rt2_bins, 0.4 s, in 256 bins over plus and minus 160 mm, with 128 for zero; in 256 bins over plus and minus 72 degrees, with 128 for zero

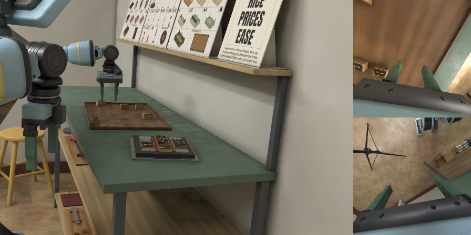R 380 -305 117, 0 0 -100, 0 100 0, 110. L 313 682 72, -1 0 -100, -91 -41 0, 52. Base. Camera 686 -1119 410, -3 98 -22, 100 5 8

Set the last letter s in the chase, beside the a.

0 128 128 128 128 128 128 0 92 208 122 128 128 133 135 128 128 128
